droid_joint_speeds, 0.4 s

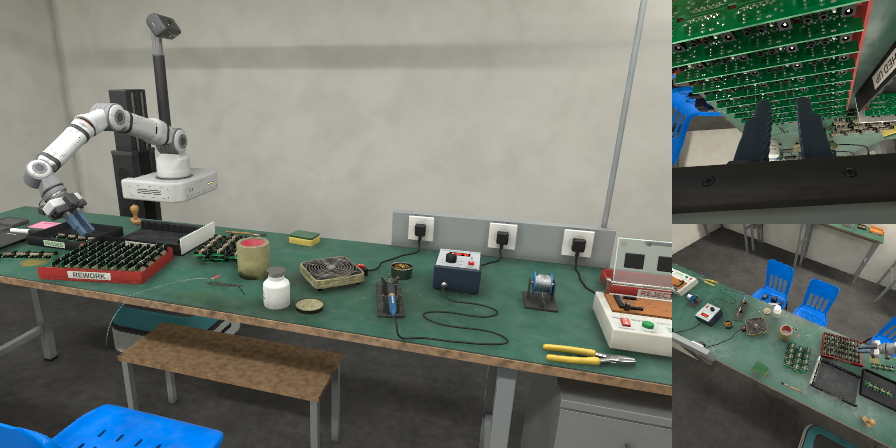R joints 86 65 53 46 68 -109, 261 -715 110, 67 3 -74, -4 100 0, 20. Torso joints 466. Base. Camera 1426 -1806 569, -30 91 -30, 95 31 0

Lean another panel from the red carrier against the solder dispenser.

[0.10, 0.65, -1.16, -0.05, 0.55, 0.00, 0.82, 0.000, 0.000, 0.000, 0.000]
